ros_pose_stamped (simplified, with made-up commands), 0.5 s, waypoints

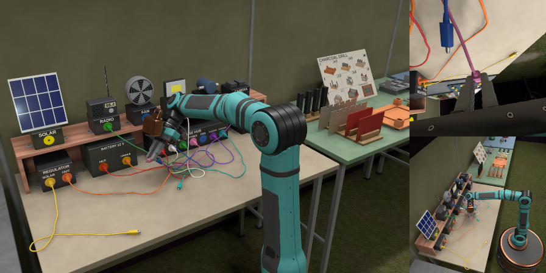R 570 300 141, -41 61 -68, -83 -55 0, 12. Base. Camera -638 446 819, 86 -25 -45, -28 -96 -1
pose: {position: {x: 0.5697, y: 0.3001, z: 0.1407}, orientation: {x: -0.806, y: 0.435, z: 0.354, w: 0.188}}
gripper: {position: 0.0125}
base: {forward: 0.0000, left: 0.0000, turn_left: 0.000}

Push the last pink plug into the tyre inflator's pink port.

pose: {position: {x: 0.5955, y: 0.1808, z: 0.3082}, orientation: {x: -0.705, y: 0.585, z: 0.309, w: 0.256}}
gripper: {position: 0.0000}
base: {forward: 0.0001, left: 0.0000, turn_left: 0.000}
